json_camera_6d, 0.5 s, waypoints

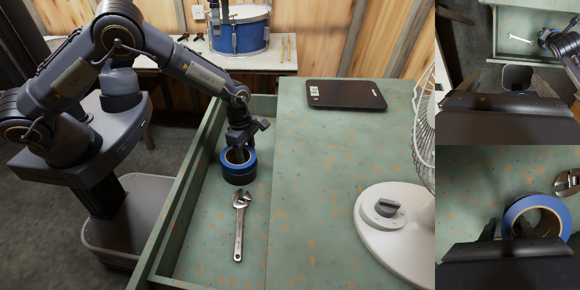R 97 36 766, 22 79 57, -61 57 -55, 50. L 13 -363 704, 8 74 67, -22 67 -71, 110. Camera 581, -9 -74 -67
{"right": {"position": [0.097, 0.036, 0.766], "rotation": [0.758, 0.228, -0.611, -0.613, 0.569, -0.548], "gripper": 0.050}, "left": {"position": [0.013, -0.363, 0.704], "rotation": [0.972, 0.087, -0.220, -0.221, 0.667, -0.712], "gripper": 0.110}}

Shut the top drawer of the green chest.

{"right": {"position": [0.094, 0.011, 0.744], "rotation": [0.758, 0.228, -0.611, -0.613, 0.569, -0.548], "gripper": 0.052}, "left": {"position": [0.013, -0.363, 0.704], "rotation": [0.971, 0.087, -0.221, -0.221, 0.667, -0.711], "gripper": 0.110}}
